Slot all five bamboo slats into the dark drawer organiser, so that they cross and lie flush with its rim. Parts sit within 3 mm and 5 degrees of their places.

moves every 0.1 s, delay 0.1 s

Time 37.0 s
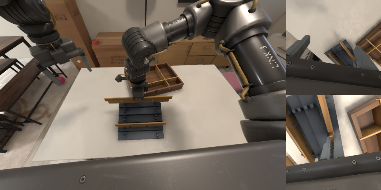C554 R496608322500600500496500600005e552517330 L432569322500600500574500568110e389484277

R513470542500496500500
R518486555500494500500
R521501562500492500500
R521508564501492500500e505506503
R520511563501491500500
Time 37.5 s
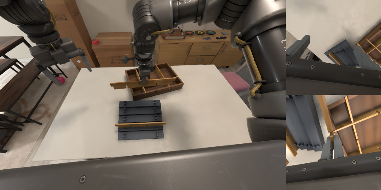C554 R504600348500600499485501599005e560512328 L432569322500600500574500568110e389484277

R520511562501491499500
R520513562501491499500
R520516562501492500500
R518517556501494500500
R515517547501496500500
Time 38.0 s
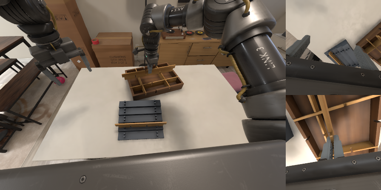C554 R514606377500600499472501596005e553520331 L432569322500600500574500568110e389484277

R509517531
R505516517
hold
R500504501
hold
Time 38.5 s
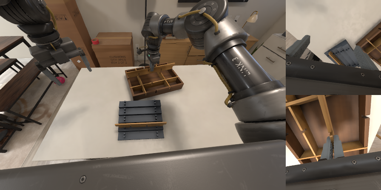C554 R516612386500600500470500595005e547527332 L432569322500600500574500568110e389484277

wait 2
R500500500
hold
R500503500
R500506500
R500511500
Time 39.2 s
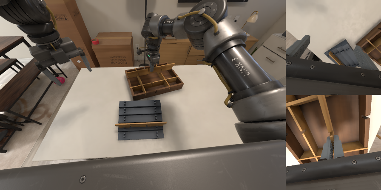C554 R516614386500600500470500595005e547528332 L432569322500600500574500568110e389484277

R501515500
R501519500
R500520500e500518504
R500519500e500521504
R500519499e499518503
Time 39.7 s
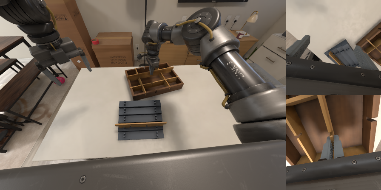C554 R516622386500600500470500595005e548536334 L432569322500600500574500568110e389484277

R500516500
R500511500
R500506500
hold
hold
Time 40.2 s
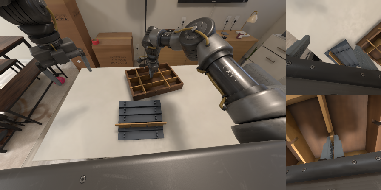C554 R516627387500600500470500595005e547539335 L432569323500600500574500568110e389484278

hold
R500501500500500500525
R500499500
R500490500
R500478499
R499461492
R497451481500501500500
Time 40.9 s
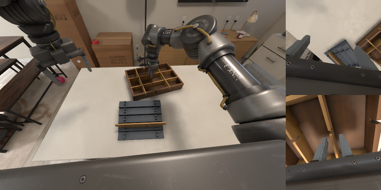C554 R516622386500600500470500595030e549534334 L432569322500600500574500568110e389484277

R493452464499502500500
R490464448499504500500e531461492
R489480437499505500500e531468492
R488490432500506500500e526478493
R487498430499507500500e518489496
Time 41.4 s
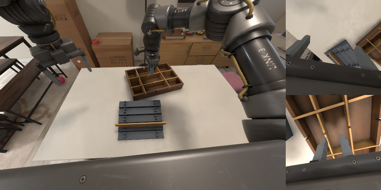C554 R512604365500600500475500597030e562517331 L432569323500600500574500568110e389484277

R486501430499507500500e508488495
R487503430499506500500e500488495
R487504428499506500500e494491496
R487503429499507500500e488496498
R487503430499507500500e481498499
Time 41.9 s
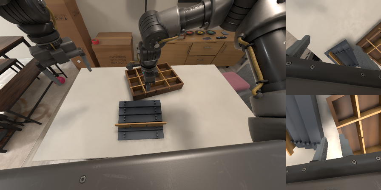C554 R507604335500600501485499599030e564512329 L432569322500600500574500568110e389484277

R487504429499506500500e473497497
R487506431499505500500
R488508436498504500500
R490510446498503500500
R493513462
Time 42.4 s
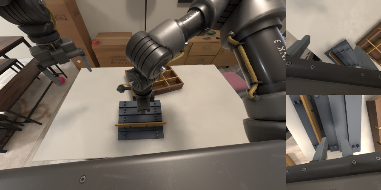C554 R501607302500600501494499600030e550511327 L432569322500600500574500568110e389484278

R496513478
R498509491
hold
hold
hold
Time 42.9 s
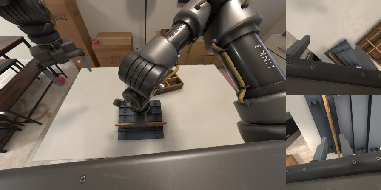C554 R499611291500600500496500600030e541515326 L432569322500600500574500568110e389484277

R501507500
R501515500
R501524500
R501528501
R501525500
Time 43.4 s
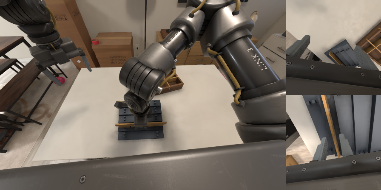C554 R499616291500600500496500600030e540519328 L432569322500600500574500568110e389484277

R501518500
R500509500e495504499
Re498499499
R500500500
hold
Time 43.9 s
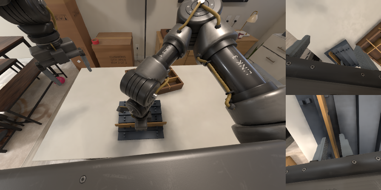C554 R499624292500600500496500600030e537525329 L432569322500600500574500568110e389484277

hold
R500500500500500500470
hold
hold
hold
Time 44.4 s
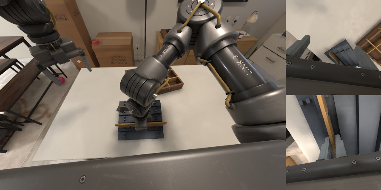C554 R499624292500600500496500600006e537525329 L432569322500600500574500568110e389484277

hold
hold
R500494500
R500483500
R502469508500497500500
R504458522500492500500
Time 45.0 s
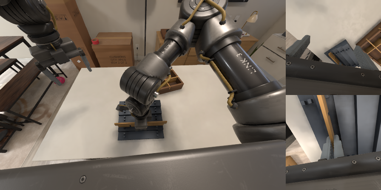C554 R499618292500600500495500600005e540520328 L432569322500600500574500568110e390484277

R507459538500483500500
R508470550500472500500
R509484556500464500500
R509492557501460500500e528495501
R509496556501459500500e521496500
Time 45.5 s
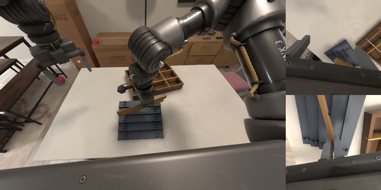C554 R502606313500600499456501590005e555512328 L432569322500600500574500568110e389484277

R509498555501459500500e515497500
R509498555500459500500e511499500
R509499555501459500500e506498499
R509499555501459500500e500498499
R509499555501459500500e495498499
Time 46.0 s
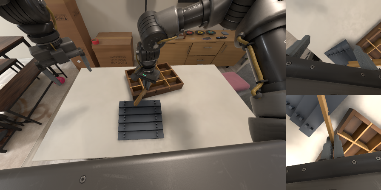C554 R507604340501600499409501542005e563511328 L432569322500600500574500568110e389484277

R509500557501459500500e490500500
R509502558501459500500e484502500
R509506559501464501500
R508512556500474500500e478522507
R507518544501485500500e481529510
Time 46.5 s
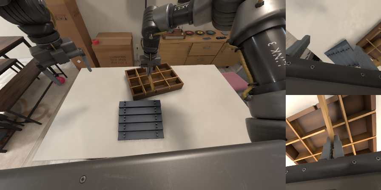C554 R512606370500600499403500476005e555515329 L432569322500600500574500568110e389484278

R504521527501493500500e489528509
R502517511e495520507
R500509502e498511504
hold
hold
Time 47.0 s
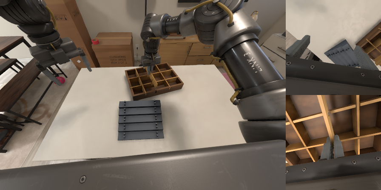C554 R513613378500600500405500470005e552523332 L432569322500600500574500568110e389484277

hold
R500503500
R500507500
R500512500
R500516500
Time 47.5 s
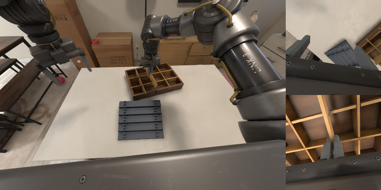C554 R513615378500600500405500470005e552525332 L432569322500600500574500568110e389484277

R500519500
R500520500
R500520500
R500518500
R500515500
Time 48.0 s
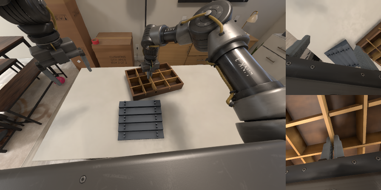C554 R513625378500600500405500470005e552531334 L432569322500600500574500568110e389484277

R500511500
hold
R500502499
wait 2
R500501500500500500525
R500499500
